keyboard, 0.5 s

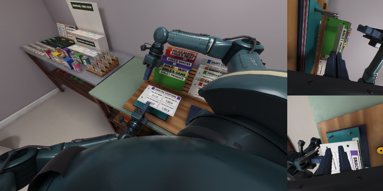R 16 344 434, -31 91 -26, 47 39 79, 16. L 22 429 311, 49 -3 87, -1 -100 -3, 2. Base. Head -35 49. Camera 515, 0 75 66, 100 0 0

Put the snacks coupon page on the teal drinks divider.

R> a25 f25 s2 i10 q1 l9 L> d3 s1 k1 j1 x2
